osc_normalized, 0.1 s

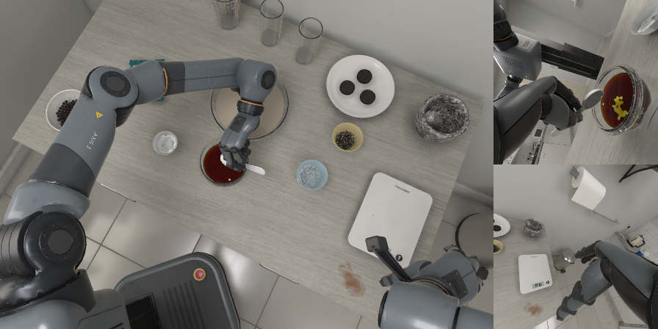R 619 4 406, 0 0 -100, 100 0 0, 96, tips 17 -13 122, 29 106 123, 6 107 125, -18 107 121. L 414 343 109, 2 -60 -80, 86 41 -29, 0, tips 17 -40 123, 24 -56 124, 6 -53 123, -14 -43 57. Camera 364 108 1053, 6 23 -97, 95 -32 -1

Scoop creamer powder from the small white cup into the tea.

[0.000, 0.000, 0.000, 0.000, 0.000, 0.000, -1.00, 0.000, 0.000, 0.000, 0.000, 0.000, 0.000, 0.000, 0.000, 0.000, 0.000, 0.000, 0.000, 0.000, 0.000, 0.000, 0.000, 0.000, 0.000, 1.00, 0.000, 0.000, 0.000, 0.000, 0.000, 0.000, 0.000, 0.000, 0.000, 0.000, 0.000, 0.000]
